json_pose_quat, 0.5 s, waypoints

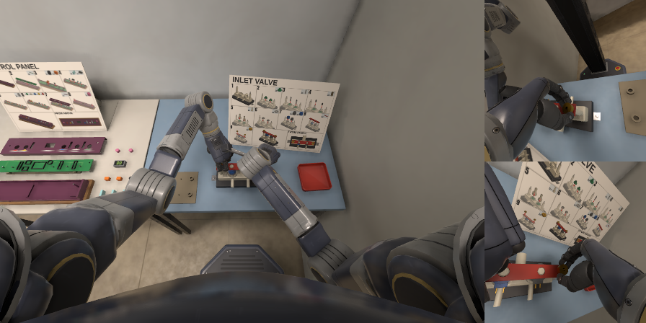R 454 -70 129, -1 0 -100, 89 -46 -1, 16, tips 15 30 124, 24 61 125, 6 61 125, -10 41 57, -21 40 52. L 451 86 129, 0 1 -100, 85 53 1, 16, tips 16 -30 124, 24 -61 125, 6 -61 125, -10 -41 58, -22 -41 52. Base. Head 0 62. Camera 99 1 817, 47 0 -88, 0 -100 0
{"right": {"position": [0.454, -0.070, 0.129], "rotation": [0.001, -0.856, -0.517, 0.004], "gripper": 0.016, "thumb": [0.015, 0.030, 0.124], "index": [0.024, 0.061, 0.125], "middle": [0.006, 0.061, 0.125], "ring": [-0.010, 0.041, 0.057], "little": [-0.021, 0.040, 0.052]}, "left": {"position": [0.451, 0.086, 0.129], "rotation": [0.000, -0.483, -0.875, -0.003], "gripper": 0.016, "thumb": [0.016, -0.030, 0.124], "index": [0.024, -0.061, 0.125], "middle": [0.006, -0.061, 0.125], "ring": [-0.010, -0.041, 0.058], "little": [-0.022, -0.041, 0.052]}, "base": [0.000, 0.000, 0.000], "head": [0.000, 1.081]}

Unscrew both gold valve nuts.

{"right": {"rotation": [0.003, -0.558, -0.830, 0.000], "gripper": 0.001, "thumb": [0.016, 0.050, 0.118], "index": [0.022, 0.051, 0.122], "middle": [0.006, 0.051, 0.121], "ring": [-0.010, 0.044, 0.056], "little": [-0.021, 0.042, 0.051]}, "left": {"position": [0.451, 0.085, 0.128], "rotation": [0.001, -0.066, -0.998, 0.000], "gripper": 0.001, "thumb": [0.017, -0.049, 0.118], "index": [0.022, -0.052, 0.122], "middle": [0.006, -0.052, 0.122], "ring": [-0.010, -0.042, 0.056], "little": [-0.022, -0.042, 0.051]}, "head": [-0.003, 1.080]}
